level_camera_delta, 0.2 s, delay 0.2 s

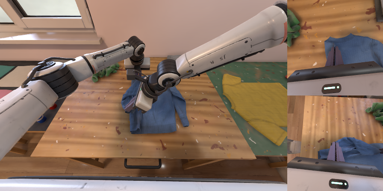R -69 400 256, -53 84 11, 20 0 98, 3. L -31 445 518, 0 94 34, 100 0 -1, 4. Base. Camera 1306, 0 77 63, 100 0 0

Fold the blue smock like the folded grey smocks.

R556519491498482492498 L500500500500500500502 B500500500
